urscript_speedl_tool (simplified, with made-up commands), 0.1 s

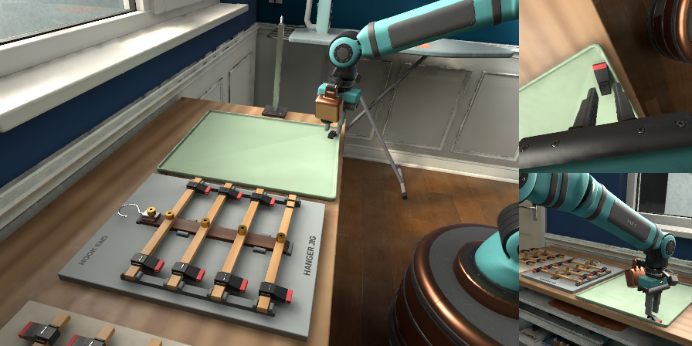R 237 430 917, 0 100 0, 88 0 -47, 25. Base. Camera 467, 2 55 84, 100 -4 0

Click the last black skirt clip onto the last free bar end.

speedl(in_tool([0.000, 0.001, 0.013, 0.00, 0.00, 0.00]), a=5)
rq_move(198)
set_base([0.000, 0.000, 0.00])
